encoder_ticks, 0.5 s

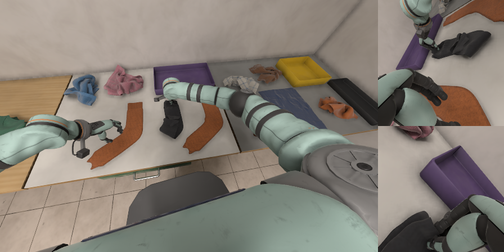R joints 65 22 -66 65 53 -76 90, 602 -57 835, -4 0 -100, 100 -8 -4, 0, tips 12 30 105, 18 42 105, 4 44 106. L joints 40 76 -50 129 75 -56 36, 394 203 932, 0 0 -100, -71 71 0, 35, tips 13 -15 104, 18 -63 106, 3 -64 105. Torso joints 285. Base. Head -15 55. Camera 103 -17 1397, 48 -15 -86, -26 -97 2
2785,2302,1294,2791,2654,1187,3070,0,12,30,105,18,42,105,4,44,106,2502,2917,1478,3519,2904,1414,2452,35,13,-15,104,18,-63,106,3,-64,105,285,0,0,2048,1877,2673

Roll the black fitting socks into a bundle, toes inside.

2769,2344,1299,2926,2602,1109,3166,0,19,72,78,13,12,86,5,28,96,2501,2918,1479,3521,2904,1415,2453,36,12,-15,104,17,-63,106,3,-64,105,285,0,0,2048,1877,2673
